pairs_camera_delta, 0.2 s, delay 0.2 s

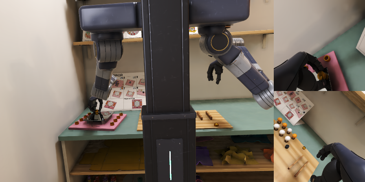R 432 -61 1189, 3 94 34, -22 -32 92, 50, tips 15 14 124, 24 79 126, 6 79 125, -10 41 66, -22 39 60. L -274 129 1442, 4 98 20, 100 -4 -1, 22, tips 15 -27 125, 24 -64 126, 7 -64 126, -10 -40 65, -21 -38 58. Base. Camera 460, -6 -98 -20

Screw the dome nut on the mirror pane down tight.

R: position x=+0 y=+0 z=+0 rotation rx=+0.0 ry=+0.0 rz=+0.1 grip=-1 thumb thumb_x=+0 thumb_y=+0 thumb_z=+0 index index_x=+1 index_y=+0 index_z=+0 ring ring_x=+0 ring_y=+0 ring_z=+0 little little_x=+0 little_y=+0 little_z=+0 | L: position x=+1 y=-1 z=+0 rotation rx=-0.5 ry=-0.4 rz=-0.1 grip=-21 thumb thumb_x=+4 thumb_y=-31 thumb_z=-11 index index_x=-3 index_y=+14 index_z=-5 middle middle_x=-1 middle_y=+13 middle_z=-6 ring ring_x=+0 ring_y=+0 ring_z=-2 little little_x=+1 little_y=-1 little_z=-2 | base forward=+0 left=+0 turn_left=+0.0
